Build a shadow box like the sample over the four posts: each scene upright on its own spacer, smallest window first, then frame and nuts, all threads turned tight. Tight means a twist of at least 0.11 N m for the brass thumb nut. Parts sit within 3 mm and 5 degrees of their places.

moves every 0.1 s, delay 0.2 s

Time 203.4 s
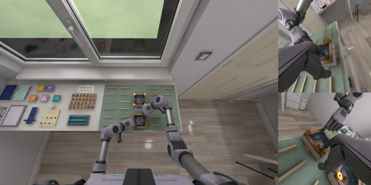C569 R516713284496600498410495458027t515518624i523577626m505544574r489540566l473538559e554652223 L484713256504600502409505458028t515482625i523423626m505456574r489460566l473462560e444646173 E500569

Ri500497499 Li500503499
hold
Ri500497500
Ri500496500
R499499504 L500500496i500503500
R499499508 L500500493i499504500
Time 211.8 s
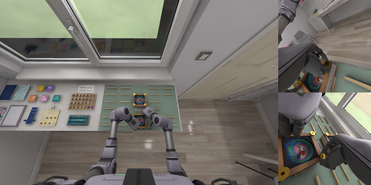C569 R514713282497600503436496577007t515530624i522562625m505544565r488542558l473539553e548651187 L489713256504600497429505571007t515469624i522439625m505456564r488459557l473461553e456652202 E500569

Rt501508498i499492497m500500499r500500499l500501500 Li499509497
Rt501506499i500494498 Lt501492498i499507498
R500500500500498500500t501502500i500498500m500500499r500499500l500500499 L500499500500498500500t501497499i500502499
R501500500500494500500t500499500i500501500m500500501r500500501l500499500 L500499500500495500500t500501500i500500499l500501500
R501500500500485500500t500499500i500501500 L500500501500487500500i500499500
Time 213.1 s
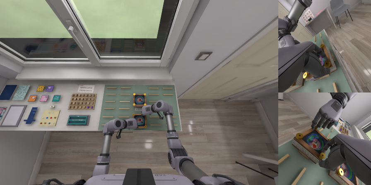C569 R514713282496600500403496477014t515526624i522567626m505544566r488542559l473539553e554653213 L488713256504600500402504481013t514473624i522435625m505455563r488457556l473461551e448649181 E500569

R497499499499466500500m500500504r500499504l500499504 L500499500501470500500i500498500m500500506l500501505
R499500499499482500500m500500504r500499503 L500499501501485500500m500500505r500500504l500500504
Rr500499503l500500502 L500500500r500500503
R500500500500499499500m500500502r500500502l500500501 L500501500500499501500
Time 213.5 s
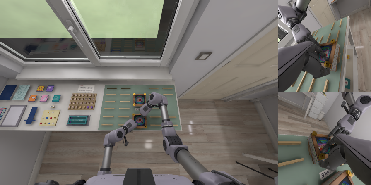C569 R513713282496600497434495425015t515526624i522568626m505544571r489541564l473537557e547650230 L488712256504600503426505433014t514474624i522433625m505457571r489460564l473462557e453643166 E500569

Rl500500501 Lm500500501l500500501
hold
Rt500501501i500497500 Lt501499500
R500500500500502500500t500504501i499495500 L500500499500502500500t501496500i500503500
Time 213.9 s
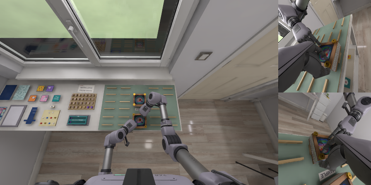C569 R513712282497600497436496423015t515526624i522568626m505544574r489540566l473537559e546649231 L488713256503600503427504432014t514474624i522432625m505457574r489460566l473462559e454642165 E500569

R500500500500506500500t500505500 L500500499500506500500
R501500500500515500500t501511497i499489497m500500499r500500499 L500500499500514500500i500503500
R502500501500525500500t500502500i500499500m500500501r500499500 L500500500500522500500t500501500i500499500
R503500501500540500500r500500501 L500500501500535500500t500491498i499509498m500500499r500500499l500500499
R503500501500552500500t501499500m500500501r500500501 L500500501500545500500t502477492i498522491m500500497r500500497l500500497
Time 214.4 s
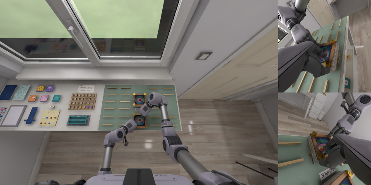C569 R513713282497600497428496430007t515531624i522562626m505544574r489540566l473537559e547650229 L488713255503600503421504439009t515470624i522435625m505457574r489460566l473462560e452643167 E500569

R502501499500557500500i500498499 L501500502500550500500t504465483i497534482
R502501499501559500500 L501500502499552499500t505465483i497533482m500500497r500500497l500500498
R502500499501558500500 L502499503499551500500t506468485i498530484m500500497r500500497l500500498
R502499500501556500500i500498499 L504498504500549500500t507471488i498526487m500500497l500500498
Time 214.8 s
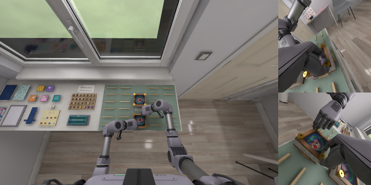C569 R514713282496600499400496492009t515530624i522564626m505544574r489540566l473537559e554653212 L488713255504600501400504495004t514467623i522439624m505457571r489460564l473462557e448649182 E500569

R501499500501546500500t500501500 L505498503499541500500t507476490i498522490m500500497r500500497l500500498
R500499501502534500500t500506499i499494499m500500499r500500499 L505499502499530500500t506480493i499517493m500500497l500500498
R501499501502518499500t501512497i499489497m500500497r500500497l500500498 L504499502499516499500t505485495i499512496m500500497r500499497l500499498
R501500500501507499500t501513496i499489496 Lt503489497i499508497m500500497r500499497l500499498
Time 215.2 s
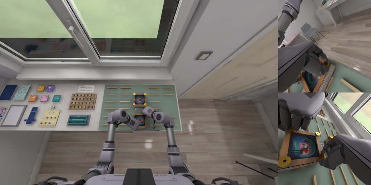C569 R514713281496600501424496565008t515530624i522563625m505544574r489540566l473537559e551652191 L488713255503600498420504560003t513467623i522440624m505457568r489460560l473462555e454652199 E500569

R501500501t501506499i499496499m500500497r500500497l500500497 L503500501500501500500t501492498i499505498l500499498
Rt501503499i500498499m500500497r500500497 Lt501494499i500504499m500499498r500499498
Rm500500497r500500497l500500498 Lt501493498l500499499
R501500501500499500500t501503499i500498499 L503500501500499500500
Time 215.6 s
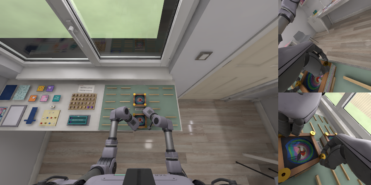C569 R514713282497600503436496577006t514531624i522561625m505544571r489540563l473537557e548650186 L488712255503600497430505571006t516468624i522439624m505457564r488459557l473461552e456652202 E500569

R501500501500498500500t500501500i500499500m500500501r500500501l500500501 L503500501500497500500t500497499i500502499r500500501
R501500501500495500500t499500500i500500501m500500502r500500502 L503500501500494500500t499500500i500500499m500501501r500501501l500501501
R501500500500485500500i500501500l500500501 L502500501500486500500t500501500
R502500500500474500500t500499500 L501500501500477500500i500499500
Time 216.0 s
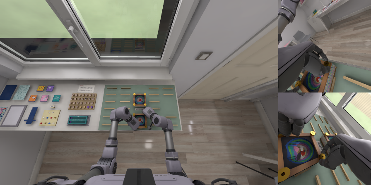C569 R514713282497600503435496576008t515530624i522562625m505544569r489540561l473537555e548651187 L488713255503600497429504570007t516469624i522438625m505456563r488458556l472460551e456652202 E500569

R501500501499460500500i500501500 L499500501501465500500t500500499
R500500501499448500500t500497500i500502500 L498501500501454500500t500502499i500498500
R499500502499442500500t500497500i500502500 L498501499500448500500t500502500
R499500501499441500500 L498500499500448499500
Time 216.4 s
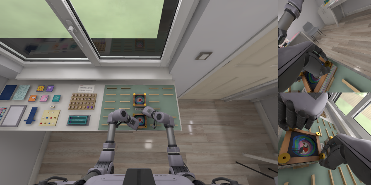C569 R514713282497600502413496548010t515529624i522565626m505544571r489540563l473537557e553652195 L489712256504600498411504545009t516471624i522437625m505457564r488459557l473461552e452652196 E500569

R498499501499441500500t500498500m500500501r500500501 L499500499501449500500t500502501i500499501m500500503r500501503l500500502
R497499500499442500500l500500501 L499500498501449500500i500499501m500500506r500501505l500501504
R497499499499453500500m500500502r500500502 L500499499501458500500t499501500i500498501m500500506r500501506l500501505
R497500499499466500500m500500502r500500502l500500502 L500500499501469500500t499501500m500500506r500500506l500501504
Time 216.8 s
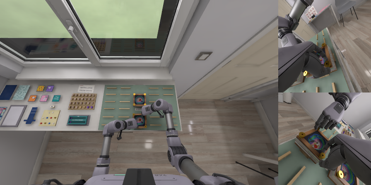C569 R514713282496600499406496466014t514526624i522567626m505544571r489540563l473537557e552652219 L488713256504600501404504473012t516473624i522435625m505457565r488459557l473461553e448648177 E500569

R499500499499481500500t501500500m500500502r500500502l500500502 L500500500501483500500m500500504l500500503
Lm500500503
Rm500500501 Lr500500501
Ll500500501
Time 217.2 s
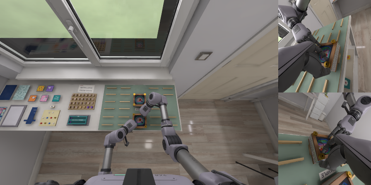C569 R513713282497600497435496424015t514525624i522567626m505544573r489540565l473537558e546650231 L488713256504600503426504432015t515474624i522433626m505457572r489460565l473463558e454642165 E500569

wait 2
R500500500500502500500t500503500i500496500 L500500500500502500500t500497500i500503500
R500500500500505500500t500505500i500495500 L500500500500505500500t500495500i499505500
R501500500500515500500t500501500i500499500 L500500500500513500500t500499500i500501500
R501500501500526500500t500510498i499490497m500500499r500500499l500500499 L500500500500523500500t501489498i499511497m500500499r500500499l500500499
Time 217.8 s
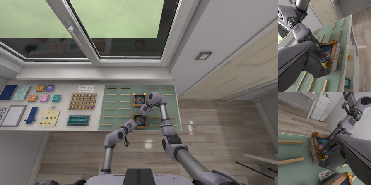C569 R513712282497600497435495424014t515526624i522566626m505544574r489540566l473537559e546650231 L488713256503600503426505433014t515474624i522433626m505457574r489460566l473462560e454642165 E500569

R502501501500540500500t501518494i498482493m500500497r500500497l500500497 L500500501500535500500t502479493i498520492m500500497r500500497l500500497
R503501501500551500500t502520493i498479492 L500500501500545500500t502476491i498523490
R503500500501558500500t503517494i499481492m500500497r500500497l500500498 L501500502500551500500t502480493i498520492m500500497r500500497l500500497
R502500500501559500500t504514495i498482493m500500497r500500497l500500498 L501500502499552500500t503483494i498517493m500500497r500500497l500500498
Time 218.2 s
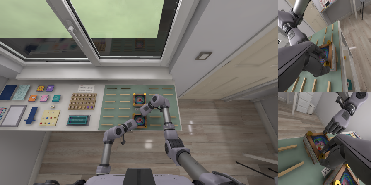C569 R513713282496600497412496452005t514532623i522562625m505544573r489540564l473537558e551652223 L488713256504600502409505459006t515468624i522439625m505457573r489460564l473462558e449646172 E500569

R502500499501559500500t505513496i499484494m500500497l500500498 L502499502499552500500t504486495i499515494m500500497l500500498
R502500499501557500500t505511497i499486495m500500497r500500497l500500498 L502499502499550500500t504488497i499512496m500500497r500500497l500500498
R501499500501548500500t504510497i499487495m500500497l500501498 L503499501499542500500t503491498i499510497m500500497l500499498
R500499500501533500500t503509498i499488496m500500497r500501497l500501498 L503499500499529500500t502491498i499509497m500500497r500499497l500499498
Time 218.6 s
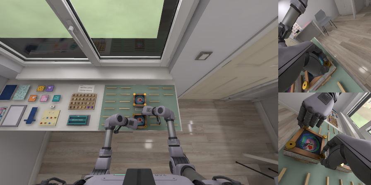C569 R514713282496600501406496533005t513533623i522561625m505544569r489540561l473537555e554653200 L488713256504600499405504531005t514468623i522439625m505457569r489460561l473462555e450652192 E500569

R500500500501519499500t503509498i499489497m500500497l500501498 L502500500500517500500t501492498i499507498m500500497l500499498
Ri499490497m500500497 Lt500494498i499505498m500499498r500499498l500499498
Rt503509498i499491497m500501498r500501499l500501499 Lt500495499i500503499r500498499
Rt503506499i500494498 Lt500496499m500499500r500499500l500499500
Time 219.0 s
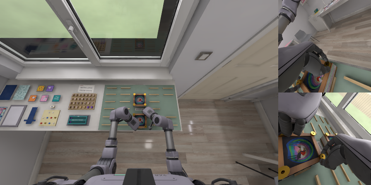C569 R514713282497600503435495576006t514531624i522561625m505544565r488541557l473538552e549651187 L489713256504600497429505570007t516469624i522439625m505457565r488459557l473461553e456652202 E500569

Rt502504499i500496499
R500500500500498500500t500502500i500499500 L501500500500498500500t500498500i500501500r500501500
R500500500500494500500t499500500i500500499m500499501r500499501l500499500 L500500501500495500500t500500499i500499500m500501500l500501500
R501500500500485500500i500500499 L499500501500487500500t500501500
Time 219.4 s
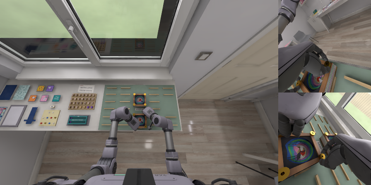C569 R514713282497600504436496577007t515531624i522561625m505545563r488542556l472539551e548650187 L489713256504600497430504571008t516470624i522439625m505456564r488458557l472460552e456652202 E500569

R501500501499474500500t500499500i500501500 L498500501500477501500i500499500
R500501501499460500500 L498500500500465500500t500501500
R500500501500448500500t500497500i500502500 L498500500500454500500t500503500i500498500
R499500501500442501500t500497500i500502500 L498500499500449500500i500498500
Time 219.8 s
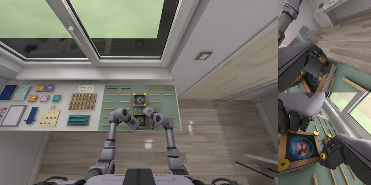C569 R514713282497600503421496562009t514530624i522564625m505544564r488541557l473538552e551652191 L488713256503600498418504557010t515471624i522437625m505456564r488458556l473461552e453652199 E500569

R499500501499441500500 L498500499501449500500
R498499501499442500500m500500502r500500501l500500502 L499500499501449500500i500499500m500500502r500501502l500500502
R497499501499443500500t501499500i500501500m500500505r500499504l500499504 L499500499501450500500i500499500m500500506r500501505l500501504
R497499500499453500500 L500500499501459500500i500499500m500500506r500501505l500501505
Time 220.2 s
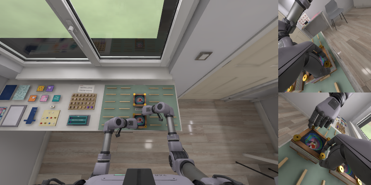C569 R514713282496600500401496487013t514527624i522566626m505544564r488541557l473538551e554653213 L488712256504600500401504490013t515474624i522435625m505456564r488458556l473461552e448649182 E500569

R498499499499466500500i500501500m500500505r500500505l500500504 L500500499501470500500i500499500m500500506r500501506l500501505
R499500498499482499500m500500505r500500504l500500504 L500500500501484500500i500499500m500500505r500500505
Rr500500504 L500500500501494500500t500501500l500500502
Rt500499500m500500503
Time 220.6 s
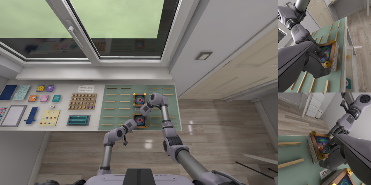C569 R513713282496600497431496427014t515526624i522567626m505544569r489540562l473538556e547650230 L487713256503600502423504436014t515474624i522433625m505457570r489460562l473462557e453643167 E500569

R500500500l500500501
Rt500502500i500498500r500500501 Lt500499500i500501500
R500500500500502500500t500505500i499495500 L500500500500502500500t500496500i500504500
R500500500500505500500t501510498i499490498m500500499r500500499l500500499 L500500500500506500500
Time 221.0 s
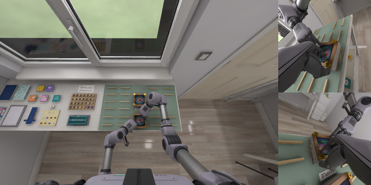C569 R513713282497600497436496424015t515525624i522567626m505543574r489540566l473538559e546650231 L487713256503600503427505432015t515475624i522433625m505457574r489460566l473462559e454642165 E500569

R501501500500514500500t500501500i500499500m500500501r500500501l500500501 L500500501500514500500t500496500i500504500
R502500501500526500500t500501500i500498500r500500501 L500500500500523500500t500492498i499509497m500500499
R503500501500541500500t501510498i499489497m500500498r500500498l500500499 L500500501500535500500t502480493i499520492m500500497r500500497l500500498
R503501500500552500500t502518494i499481493l500500497 L500501501499545500500t502478492i498522490
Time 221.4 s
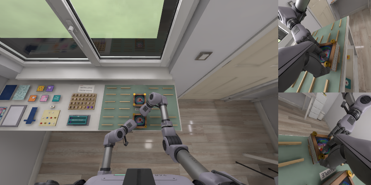C569 R513713282497600497429496430007t515530624i522562625m505543574r489540566l473538559e547650229 L487713256503600503421505439009t515471624i522436626m505457574r489460566l473462559e452643167 E500569

R502500500501557500500m500500497r500500497 L500500501499550500500i498522491m500500497r500500497l500500497
R502500500501558500500t502510497i499487495m500500497r500500497l500500497 L501499501500551500500t504480493m500500497r500500497
R502500499501559500500t502506499i499491497m500500497r500500497 L501500501500552500500t505481494i499520492m500500497l500500498
R501500499501556500500t503505499i499493498m500500497r500500497l500500498 L502500501499550500500t505483494i498518492m500500497r500500497l500500498
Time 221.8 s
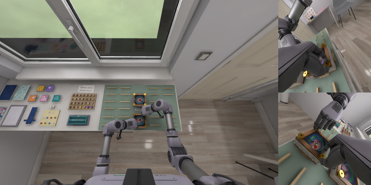C569 R514713282496600499400496491005t514533623i522562625m505543572r489540564l473538557e554653212 L488713256504600501400504494004t513467623i522439625m505457571r489460563l473462557e448650182 E500569

R501500500501547500500t503504499i500494498m500500497r500500497l500500498 L502499501499541500500t505486496i499515494m500500497r500499497l500500498
R500500500502534500500t503503499i500495498m500500497l500501498 L502499500499529501500t504489497i499512496m500500497l500499498
R500500500501519500500t502501500i500497499m500501498r500501499 L502499500499516501500t503491498i499510497m500500497r500499498l500499498
Rt501504499i500496499 L501500500499506500500t503492498i499509497r500499498l500499498
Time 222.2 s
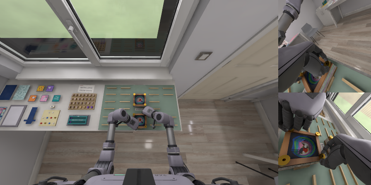C569 R514713282496600501424496565006t514532624i522562625m505544568r489540560l473538555e551652191 L488713256504600498420505560005t514468623i522439625m505457567r488459559l473462554e454652199 E500569

Rt501508498i499492498r500501500l500501500 L500500500500501500500t502492498i499507498m500499498
Rt501511497i499489497m500500499r500501499l500501499 Lt501494498i499506498r500499499l500499499
Ri499490497m500500498r500501498 Lm500499499
Rt501508498i499492498 Lt501496499i500504499
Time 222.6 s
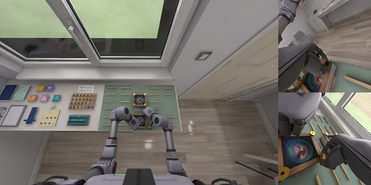C569 R514713282496600503436496577007t515531624i522562625m505544566r488541559l473539553e549651187 L489713256504600497430505571006t515469624i522439625m505456564r488458556l473461552e456652202 E500569

R500500500501498499500t501503499i500498499m500500501r500500501 L500500501500498500500t501498500i500502500
R500500500500495499500t500499500i500501500r500499502l500500501 L500500501500495500500t501500500i500499500l500501500
R500500500500485500500 L499500501500487500500t500501500
R501500501500474500500t500499500i500501500 L499500501500477500500i500499500
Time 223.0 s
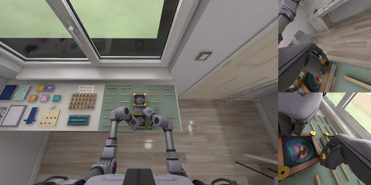C569 R514713282497600503434496575007t514531624i522562625m505544565r488542558l472539552e549651187 L489713256503600497428504569008t515469624i522438626m505455563r488457556l472460551e456652202 E500569

R500500501500460500500t500499500i500501500 L498500500500465500500t500501500
R500500501499448500500t500497500i500503500 L498500500500455500500t500503500i500498500
R499500501499442500500 L498500499501449500500t500503500i500497499
R499500502499441500500 L498500499501448500500
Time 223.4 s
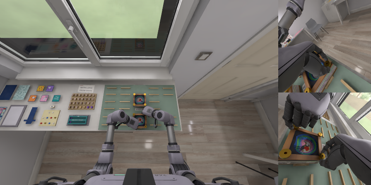C569 R514713282497600502408496539010t514529624i522565626m505544566r488541559l472539553e553652195 L488713256504600498407504536010t515471624i522436626m505455563r488457556l473461551e452652196 E500569

R498499501499441501500i500501500m500500502r500500501l500499501 L498500498501448500500i500499500m500501503r500501502l500500502
R497499501499444500500t501499500i500501500m500499505r500499504l500499503 L499500499501451500500t500501500m500501507r500501505l500501505
R497499499499453500500m500499505r500499505l500499504 L500500499501458500500i500500501m500502507r500501505
R498499498499466500500m500500504 L500500500501470500500i500499500m500500506r500501506l500501505
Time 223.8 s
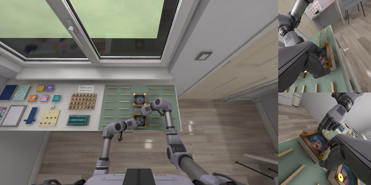C569 R514713282496600499410496456013t514527624i522567626m505544567r488541560l473539554e553653219 L487713256503600501407504463014t515473624i522433625m505456565r488458557l473461553e448648177 E500569

R499500499499482500500t500499501m500500503r500500503l500499503 L501500500501484500500m500500505r500501505
Lr500501504l500500503
R500500500499499499500t500499500m500500502
hold
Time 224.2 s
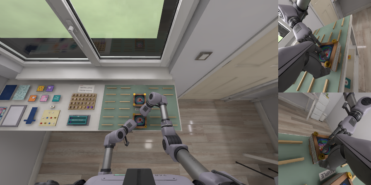C569 R513713282497600497436495424014t515526624i522567626m505544572r489540565l473538558e546650231 L487712256503600503427504432014t515474624i522433625m505457573r489459565l473463558e454642166 E500569

hold
R500500500500503500500t500502500i500498500 L500500500500502500500
R500500500501506500500t500504500i499495500 L500500500500505500500t500496500i500504500
R501500500501515500500t500504500 L499500500500513500500
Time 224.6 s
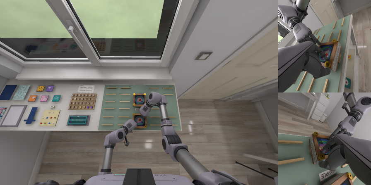C569 R513713282497600496436495424015t515525624i522567626m505544574r489540566l473537559e546649231 L488713256503600503427504432014t515474624i522432625m505457574r489460566l473462560e454642165 E500569

R501500501500526500500t500504500 L499500500500523500500i500504500
R502501501500540500500t500508498i499491497m500500499 L500500501500536500500
R503501501500551500500t502516495i499483493m500500497r500500497l500500498 L501501501499545500500t501486496i499515495m500500498r500500498l500500498
R503500499501557500500t502516495i499481493 L501500501499550500500t503472489i498528487m500500497r500500497
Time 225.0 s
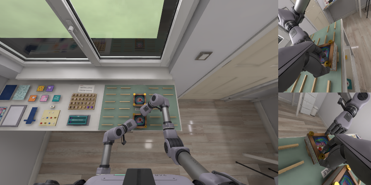C569 R513712282497600497417496445008t515530624i522563626m505544574r489540566l473537559e549651227 L487712256504600503412504453009t515470624i522435626m505457574r489460566l473462560e451644169 E500569

R503500499501559500500t503517494i499481492m500500497r500500497l500500497 L501500501499552500500t504466484i497534481m500500497l500500497
R502500499501558500500i498481492m500500497r500500497 L502499501499551500500t504469485i497531483m500500497r500500497
R502500499501556500500t504516495m500500497l500500498 L503499501499549500500t506470486i497531484m500500497r500500497l500500498
R501499499501547500500t504515495i498483493m500500497r500500497l500500498 L503499501499541500500t508473488i498528486m500500497l500500498
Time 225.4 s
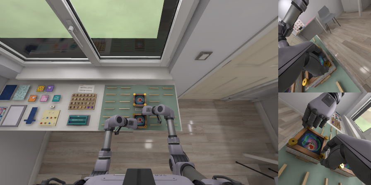C569 R514713282496600500403496524005t513533623i522562625m505544570r489540562l473537556e554653206 L488713256504600500403504524003t512466623i522439624m505457571r489460563l473462557e449651187 E500569

R500499500501534500500 L503499501499530500500t508477491i498524489m500500497r500500497l500500498
R500499500501519500500t505514495i499485494m500500497r500501497l500501498 L503499501500516500500t508480493i498520492m500500497l500500498
Rt505513496i499485495m500500497l500501498 L502499500500505500500t506484495i498517494m500500497r500499497l500499498
Rt504508498i499491497m500500497r500501498l500501498 Lt505487496i499514495m500500497l500499498
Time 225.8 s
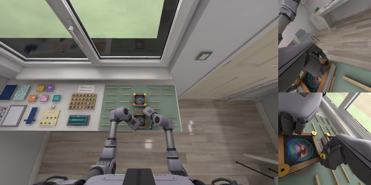C569 R514713282497600503434496575005t513532623i522561625m505544567r489540559l473538554e550651188 L488713256503600497428504570004t513467623i522439625m505457567r489460559l473462555e455652201 E500569

Rt503504499i499494498m500501498r500501499l500501498 Lt504492498i499509497m500499498r500499498l500499498
Rr500502499 Lt503497500i500503499r500499499
Ri499495498r500501500l500501500 Lt502498500i500502500m500499501r500499501l500499500
Ri500494498m500500501 Lt501497499i500503499m500500502r500500502l500500501
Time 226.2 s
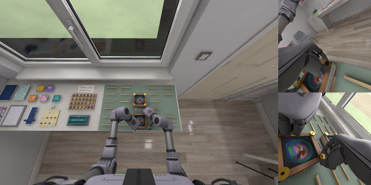C569 R514713282497600503436495577007t515531624i522562625m505544563r488542557l473539552e548651187 L489713256503600497430504571006t515468624i522438625m505456564r488459557l473461552e456652202 E500569

R499500500 Lm500500502
Rt502507498i499492497m500500499l500501499 Lt500495499i499505499m500500502r500500502l500500501
Rt502508498r500500499 Lt501493499i500506499r500500501l500500501
Rt502511497i499489497 Lt501491498i499509498m500500499r500500499
R500499500t502510497i499491497 Lt501492498i499508498l500500499
R500499500500499500500t502505499i500496499 L500500500500499500500t501496499i500504499m500500499r500500499l500500499
R500499500500497500500t501500500i500500499r500500501 L500500500500497500500t500501500i500499500m500500501r500500501l500499500
